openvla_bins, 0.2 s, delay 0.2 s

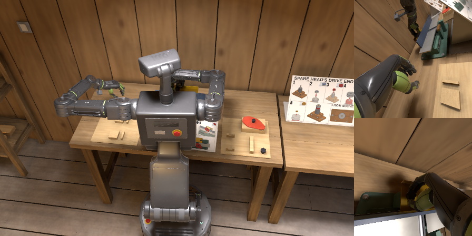R -7 -189 2083, 0 73 69, 56 -57 60, 24, tips 12 27 124, 24 66 125, 6 66 125, -10 43 56, -22 42 51. L -367 -145 2015, 27 58 77, -85 51 -9, 24, tips 15 -27 124, 21 -66 126, 5 -66 125, -13 -67 121, -27 -68 110. Base. Camera 1501, -3 -70 -72

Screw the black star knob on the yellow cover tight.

128 128 128 130 156 156 24 129 128 129 128 128 128 128 128 128 128 128 128 128 128 128 128 128 128 128 128 128 65 128 128 128 128 128 128 128 128 128 128 128 128 128 128 128 128 128 128
